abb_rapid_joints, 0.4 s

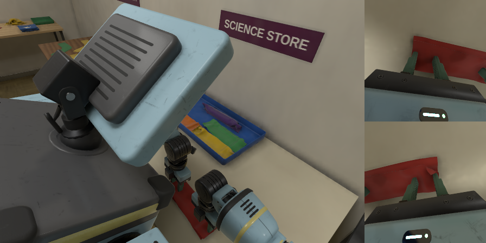R joints 94 38 -87 126 68 -93 92, 367 -133 15, 0 -2 -100, -9 -100 2, 38. L joints 111 22 -103 114 77 -80 88, 389 49 15, 0 2 -100, -11 -99 -2, 38. Torso joints 387. Base. Camera 75 -326 714, 52 59 -62, 76 -65 2
T_ROB_R: MoveAbsJ [94.2,38.3,-86.5,126.4,67.7,-93.0,92.3], vmax, fine, tool0;
T_ROB_R: g_MoveTo 37.7;
T_ROB_L: MoveAbsJ [110.8,21.5,-102.7,114.0,77.1,-79.9,88.4], vmax, fine, tool0;
T_ROB_L: g_MoveTo 38.1;
Set_torso [386.8];
Set_base [0.0,0.0,0.0];

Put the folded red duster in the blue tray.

T_ROB_R: MoveAbsJ [93.9,37.4,-86.7,125.5,67.6,-93.1,92.4], vmax, fine, tool0;
T_ROB_R: g_MoveTo 28.3;
T_ROB_L: MoveAbsJ [110.3,20.8,-102.6,113.2,77.1,-79.7,88.5], vmax, fine, tool0;
T_ROB_L: g_MoveTo 28.5;
Set_base [0.1,0.1,0.0];
